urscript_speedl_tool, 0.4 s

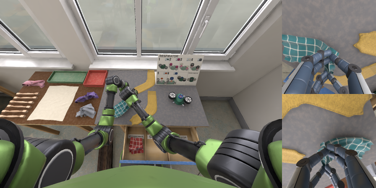R -81 761 411, -15 99 4, -61 -6 -79, 0, tips 0 -9 145, 12 3 146, -12 3 147. L -130 761 469, 5 99 -10, 77 3 64, 0, tips 0 9 145, 12 -2 146, -12 -2 147. Base. Head 0 57. Camera 1601, 0 84 54, 100 0 0

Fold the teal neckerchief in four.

speedl(in_tool([0.006, -0.013, 0.024, 0.00, 0.00, 0.00]), a=5) # right
rq_move(255) # right
set_thumb([0.000, 0.000, 0.000]) # right
set_index([0.000, 0.000, 0.000]) # right
set_middle([0.000, 0.000, 0.000]) # right
speedl(in_tool([0.002, 0.005, 0.025, -0.01, 0.01, 0.00]), a=5) # left
rq_move(255) # left
set_thumb([0.000, 0.000, 0.000]) # left
set_index([0.000, 0.000, 0.000]) # left
set_middle([0.000, 0.000, 0.000]) # left
set_base([0.000, 0.000, 0.000])
set_head([0.00, 0.00])
